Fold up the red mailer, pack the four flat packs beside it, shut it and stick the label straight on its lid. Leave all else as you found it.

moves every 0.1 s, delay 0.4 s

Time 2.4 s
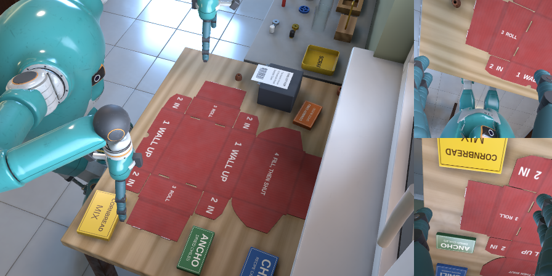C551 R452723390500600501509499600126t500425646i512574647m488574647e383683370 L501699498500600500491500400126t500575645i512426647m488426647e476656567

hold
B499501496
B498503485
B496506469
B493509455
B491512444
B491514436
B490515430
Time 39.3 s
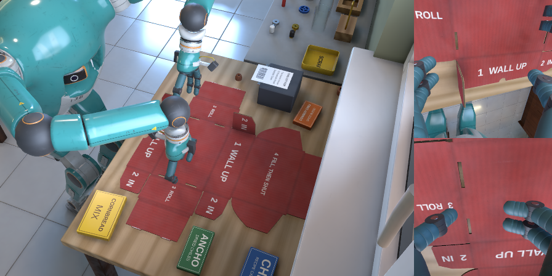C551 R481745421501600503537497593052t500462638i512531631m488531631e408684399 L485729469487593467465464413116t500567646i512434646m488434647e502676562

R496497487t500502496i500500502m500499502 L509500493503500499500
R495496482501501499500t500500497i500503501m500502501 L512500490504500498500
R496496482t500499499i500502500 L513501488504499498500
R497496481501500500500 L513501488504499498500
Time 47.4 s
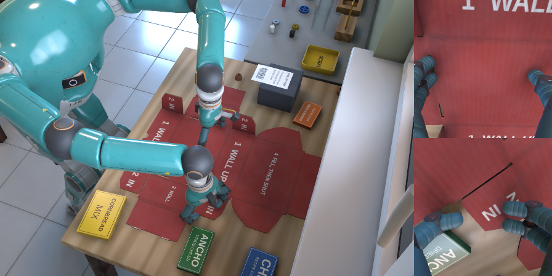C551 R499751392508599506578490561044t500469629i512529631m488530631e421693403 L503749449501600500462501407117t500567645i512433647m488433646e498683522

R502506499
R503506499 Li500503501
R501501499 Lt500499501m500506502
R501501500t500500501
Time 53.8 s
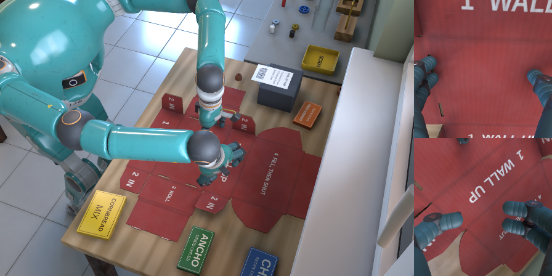C551 R510734412521590539575459552044t500469630i512529631m488530631e426693409 L503749448501600500462501407115t500566646i512435647m488434647e498683522

R455500505488471497500
R452504507488468497500e462491476 Lt500500499i500495499
R449508507488466498500
R448512506489466500500
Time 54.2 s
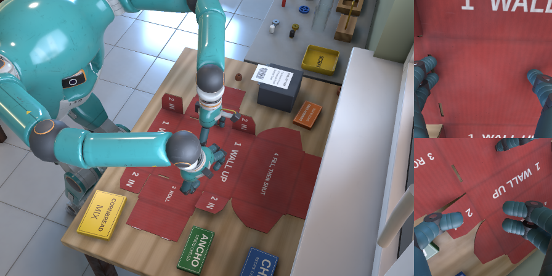C551 R496730406518592534561462570044t500469630i512529631m488530631e415689398 L503749448501600500462500407115t500566646i512435647m488434647e498683522

R450514505490466501500 L501517502
R450518505491465502500 Lt500501501
R456523504493469502500 Li500495499
R465529504495478502500e478503493
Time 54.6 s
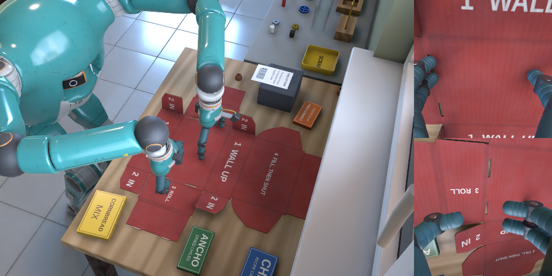C551 R474732408508597523519476595044t500469630i512529631m488530631e397686387 L503749448501600501462501407115t500566645i512435647m488434646e498684522

R478528504497487502500e487503496
R491523503e496506498 Lt500502500
R498515501 Li500494498
R501507500 Lt500502499
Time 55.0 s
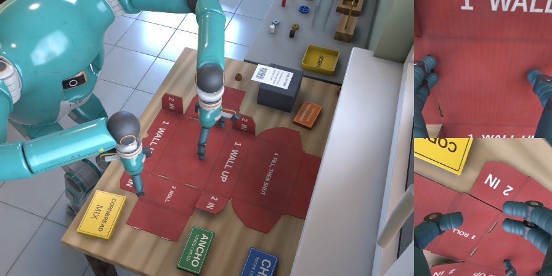C551 R452741410499599512473489596044t500469630i512529631m488530631e383687381 L503749448501600500462500407115t500566646i512435647m488434646e498684522

Lt500503499
Lm500507502
hold
hold
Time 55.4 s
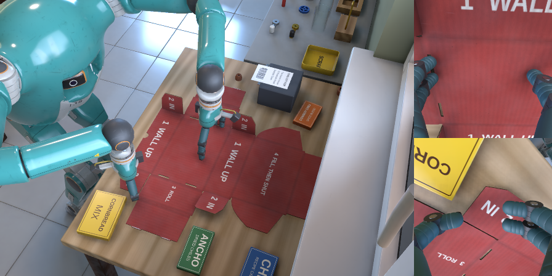C551 R448749411497599510466490593044t500469630i512529631m488530631e379689380 L503749448501600500462500407115t500566646i512435647m488434646e498684522

hold
R503501499 Li500493498
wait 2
Lt500503500m500507503
hold
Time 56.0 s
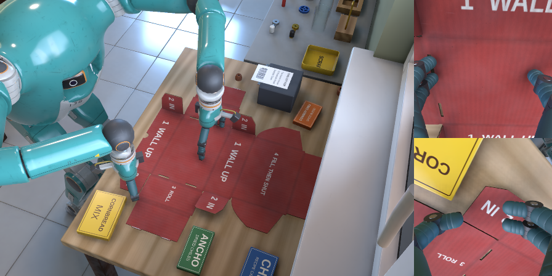C551 R448749411497599510466490594044t500469630i512529631m488530631e379689380 L503749448501600500462501407115t500567645i512435647m488434646e498684522

R501502499 Li500493498
R501503499 Li500493498
R500504500
R500505500
R500506500 Lt500500499m500508502
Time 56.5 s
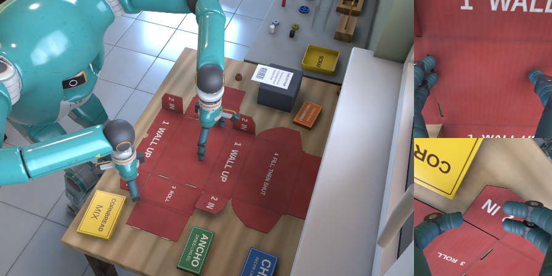C551 R448749411497599510466490594044t500469630i512529631m488530631e380689380 L503749448501600500462501407117t500568646i512434647m488433646e498684522

R499506500
R499505500
R500504500 Li500493498
R500505500 Lt500499501m500509503
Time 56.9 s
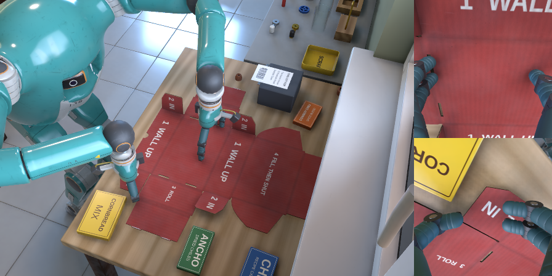C551 R448751411497599510466490594044t500469630i512529631m488530631e379690380 L503749448501600501462501407118t500568646i512434647m488433647e498684522

R500505500
R501501500
Lt500498501
hold
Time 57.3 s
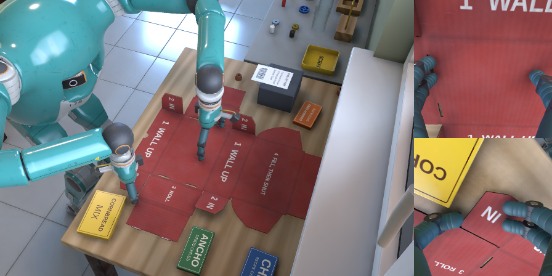C551 R447753411497599510466490594044t500469630i512529631m488530631e379691380 L503750448501600501462501407118t500569644i512434647m488433646e498684522

Lt500498501m500510503
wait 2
Rt500500501 Lt500497501
R502501501 Lm500511503
R503501502
R503501503
R501501500
R501501499 Lt500496502m500512504
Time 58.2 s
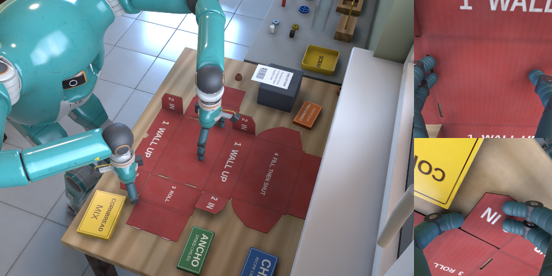C551 R447753412497599510466490594044t500469629i512529631m488530631e379691380 L503749448501600501462501407118t500568645i512434646m488433646e498684522

hold
Li500493499
Li500496499
Lt500495501i500504501m500512503
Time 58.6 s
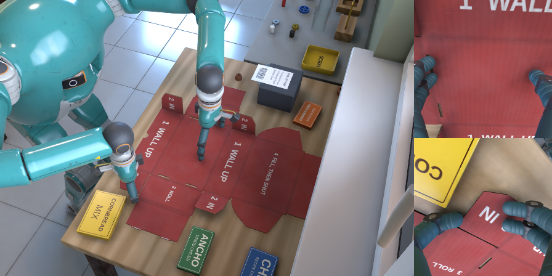C551 R447753412497599510466490594044t500468630i512529631m488530631e379691380 L503749448501600500462501407118t500568645i512434646m488433646e498684522

Li500504501m500510502
R502501500t500500499 Lt500492502i500507503m500507502
R503501501500499501500 Lt500487503i500510503m500510502
R502500501504499499500 Lt500484503i500511503m500512503
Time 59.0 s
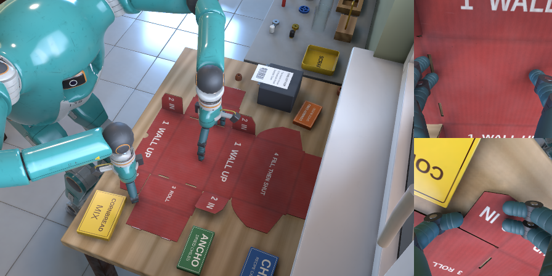C551 R447753412497599510466490594044t500469630i512529631m488530631e379691380 L503749448501600501462501407121t500569646i512428645m488434647e498684522

R502498500510499496500
R501497499514499495500t500502500 Lm500511503
R501497499516499494500 Lt500487502i500510502
R501497499516500494500 Lt500488502i500509502m500510502
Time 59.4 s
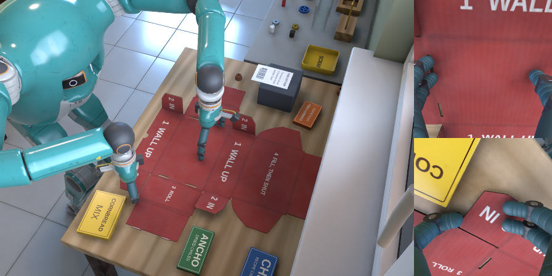C551 R447753412496599510466489593045t500468629i512529631m488530631e380691380 L503749448501600500462501407119t500568645i512432647m488433646e498684522

R501496499515500494500t500503500 Lt500490502i500508502m500509502
R502494500511500496500 Lt500492502i500507502m500508502
R503490503 Lt500493502i500506502m500507502
R505486507503505502500t500503499 Lt500495501i500505501m500506501
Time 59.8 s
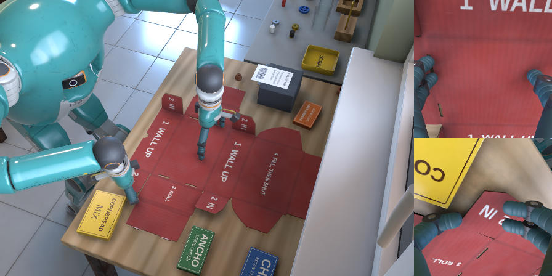C551 R447751412505595530464473589045t500467630i512529631m488530631e373693378 L503749448501600500462500407116t500566646i512432647m488433646e498684522

R508486509503514505500t500504499 Lt500496501i500504501m500505501
R510488510504522508500e506491502 Lt500497501i500503501m500504502
R511489511505527510500 Lt500498501m500503502
R512490511505530511500
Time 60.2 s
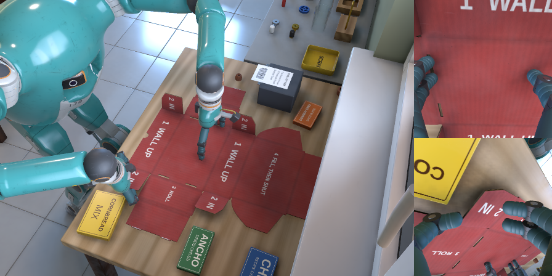C551 R448747413509590542464464586045t500468630i512529631m488530631e368694378 L503749448501600500462500407116t500566646i512432647m488433646e498684522

R512492510505530511500t500503501 Lt500499500i500502500m500503501
R512492513504524509500
R512491519503515506500t500502502 Li500502501
R511493525502507503500t500500502 Li500502501
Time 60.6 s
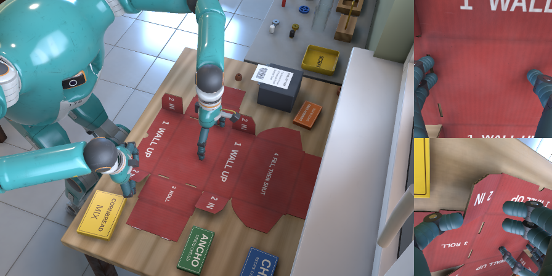C551 R451741416513589543500457590043t500469628i512529631m488530631e369690378 L503749448501600500462500407116t500566646i512432646m488433646e498683522

R510493526t500498501e512494503 Lt500499501m500502501
R509497527t500498500
R509502527
R509508526
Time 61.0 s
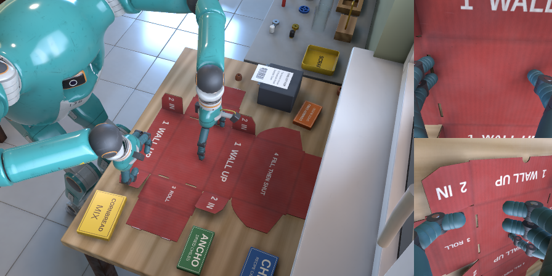C551 R455736422516589542532455583041t500472629i512529631m488530631e373688379 L503749448501600500462500407116t500566645i512432646m488433646e498684522

R509514525t500499500
R508519520
R507521516501500500500 Lm500501501
R506521511e509505502
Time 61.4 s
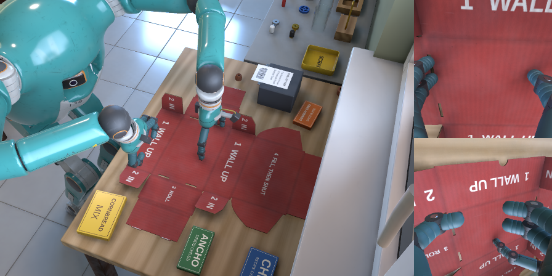C551 R459736434516589542533455583043t500470630i512529631m488530631e379687380 L503749448501600500462500407116t500566645i512433646m488433646e498684522

R504519507
R503515504
R502513501
R501509500
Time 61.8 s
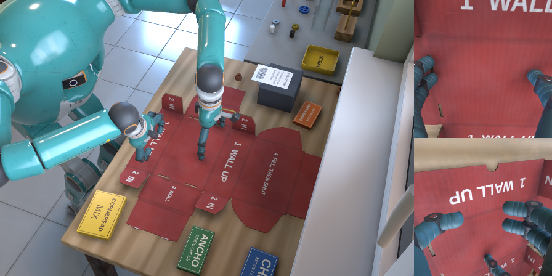C551 R461743443516589542533455583044t500469630i512529631m488530631e386690381 L503749448501600500462500407116t500566646i512433646m488433646e498684522

R501508500
hold
hold
R500496497501500500500t500495502i500504502m500504502
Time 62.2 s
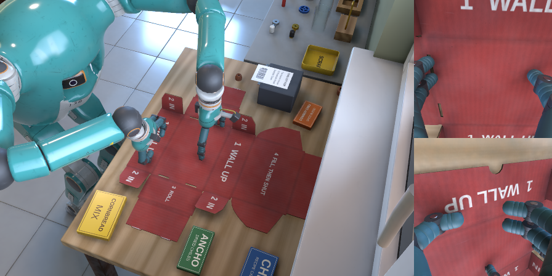C551 R462748444516589542533455583043t500470629i512529631m488530631e388692382 L503749448501600500462500407116t500566646i512432646m488433646e498684522

R498486492499500501500t500489510i500511511m500510511
R492479478493500503500t500486513i500510511
R485481465488500505500t500492509i500507508m500507508
R483485458485500506500e486482500 Li500501500
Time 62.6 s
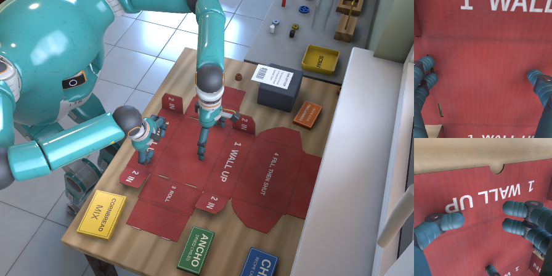C551 R462748444516590541533456584043t500470629i512530631m488530631e388691382 L503749448501600500462500407116t500566646i512432646m488433646e498684522

R483490457485500507500e487485500
R484500459488500506500t500501499e486494498
R486512463492500504500t500501499e484501496 Li500501501
R492521477e491505497
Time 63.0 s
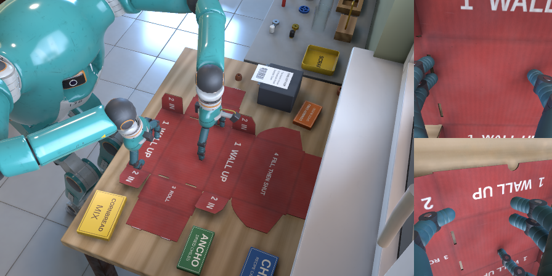C551 R457740433512595529535469588067t500457642i512541642m488541642e384687382 L503749448501600500462500407116t500566646i512432646m488433646e498684522

R499524493500500500500
R504516504505500498500
R505504508509500496500
R505493509508500497500
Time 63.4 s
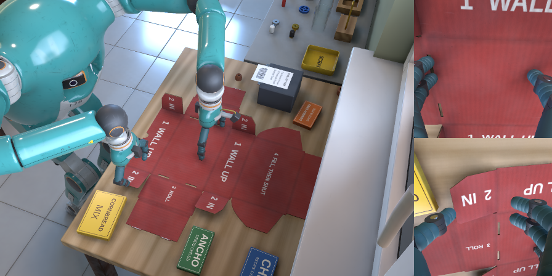C551 R450742416505599514537485592067t500458642i512541643m488541643e377683381 L503749448501600500462500407116t500566646i512432646m488433646e498684522

R505488509504500499500
R507483513502500499500
R508481517503500499500
R509482519505500499500t500501500
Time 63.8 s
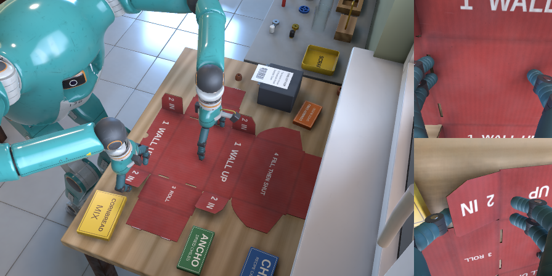C551 R450746418509597522536476590067t500458642i512541643m488541643e375686380 L503749448501600500462500407116t500566646i512432646m488433646e498684522

R510483520507500497500
R511488522509500496500
R512493524509499497500e506500501
R512501525508500497500t500502500e509501502
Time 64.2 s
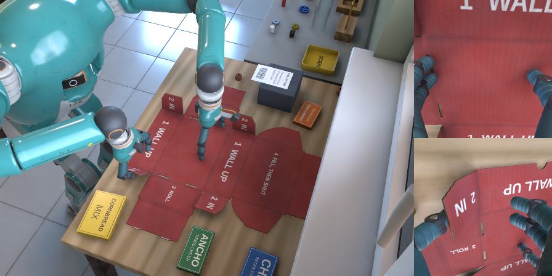C551 R453739424510596526536472589067t500457642i512541643m488541643e377685380 L503749448501600500462500407116t500566646i512432646m488433646e498684522

R512508525507500498500
R510516522504500499500
R509520518
R506521512
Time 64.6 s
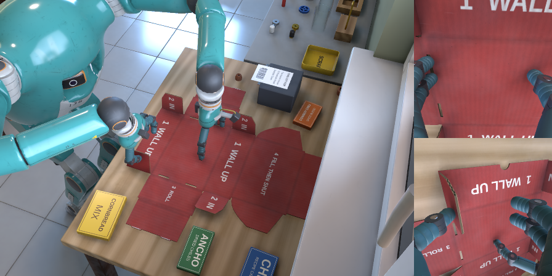C551 R457734435515591538533459585067t500457642i512541643m488541643e380685381 L503749448501600500462500407116t500566646i512432646m488433646e498684522

R504519507
R503515503t500501500
R502510501
R502510501
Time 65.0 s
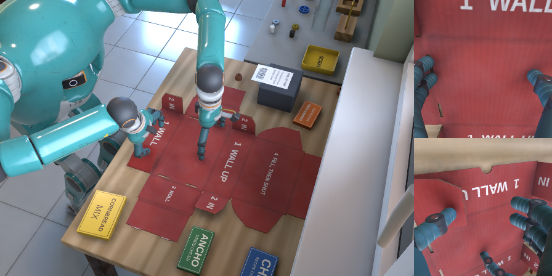C551 R461740444516589542533455583066t500458642i512541643m488541643e385687382 L503749448501600500462500407116t500566646i512432646m488433646e498684522

Rt500498501
Rt500497502
hold
R502506501t500496502 L501518503
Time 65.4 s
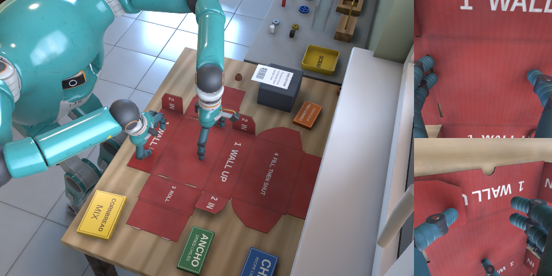C551 R461744445516590541533456583064t500461640i512541643m488541643e387689382 L503749448501600500462500407116t500566646i512432646m488433646e498684522

R500494496t500496503
R497480489t500495502e488491498
R494474478t500497501e482489497
R491477472499500500500e478490496
R489483469496500502500t500501499e483491498
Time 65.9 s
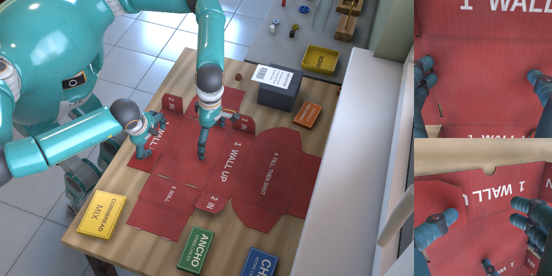C551 R461744445516590540533457584064t500460641i512541643m488541643e387689382 L503749448501600500462500407116t500566646i512432646m488433646e498684522

R491485468494500503500t500502499
R503489468494500502500
R516491468493500501500
R529497469492500501500
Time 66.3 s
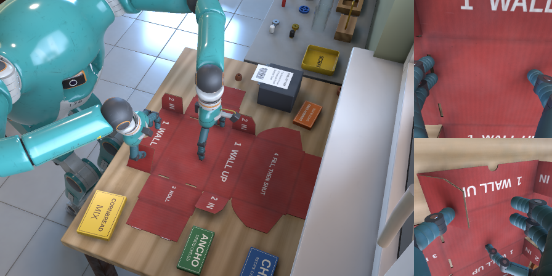C551 R458735437516590541533456583068t500456643i512541643m488541643e381685381 L503749448501600500462500407116t500566646i512432646m488433646e498684522

R537502469491501500500e530497509
R540508471491501499500e530499510
R542511473491500499500e533503512
R543514474491500499500e536506514
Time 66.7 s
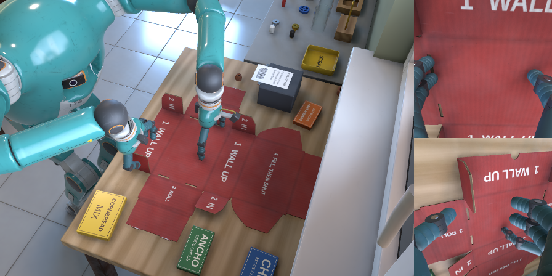C551 R458729423514594532534465587067t500458642i512541643m488541643e379683381 L503749448501600500462500407116t500566646i512432646m488433646e498684522

R543515474491501499500e536504517
R543516475492501500500
R542517476494501500500
R535523480
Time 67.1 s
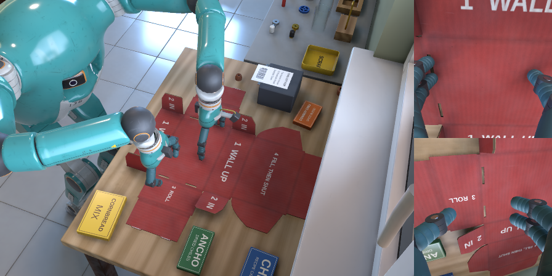C551 R475731410515597520534476591067t500458642i512541643m488541643e393683385 L503749448501600500462500407116t500566646i512432646m488433646e498683522

R526529486499500499500
R516527494501500498500
R508519502503499498500
R505508506507499497500
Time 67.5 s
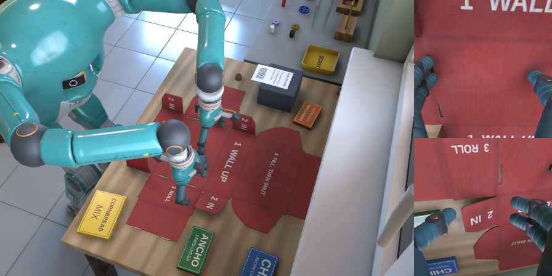C551 R493737399515598510535486593067t500458642i512541643m488541643e410687394 L503749448501600500462500407116t500566646i512432646m488433646e498684522

R505499508509499496500
R505491509
R505486511502500499500
R507482515503500499500
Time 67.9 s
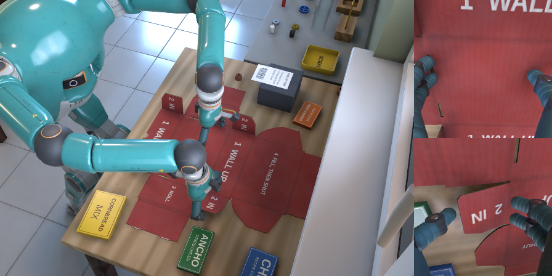C551 R500747396517598511534483593067t500458642i512541643m488541643e416694398 L503749448501600500462500407116t500566646i512432646m488433646e498684522

R509481517504499499500e505491507
R510483520506499498500e507491507
R511486522508499497500t500501500
R511492524510499497500 L501517502
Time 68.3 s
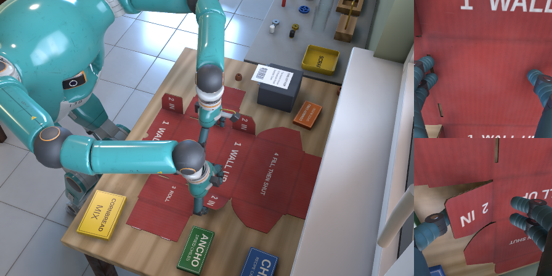C551 R502743401521596520532474591067t500457642i512541643m488541643e416694398 L503749448501600500462500407116t500566646i512432646m488433646e498684522

R511500525509499497500
R512506525507499497500 L501518503
R511513523t500502500
R509519519502500499500
